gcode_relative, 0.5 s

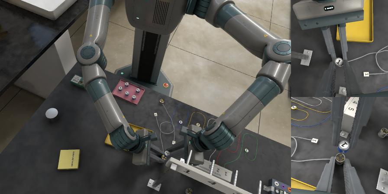R 722 214 18, -11 64 -76, 99 17 0, 21. L 718 240 84, 6 -37 -93, -99 -16 0, 18. Base. Camera 981 108 874, -53 -3 -85, -24 96 12

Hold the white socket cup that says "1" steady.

T1 G91 G1 X0.0 Y0.0 Z0.0 A0.0 B0.0 C0.0 S0.0
T2 G91 G1 X0.0 Y0.0 Z-30.1 A-0.1 B0.1 C-0.5 S0.0
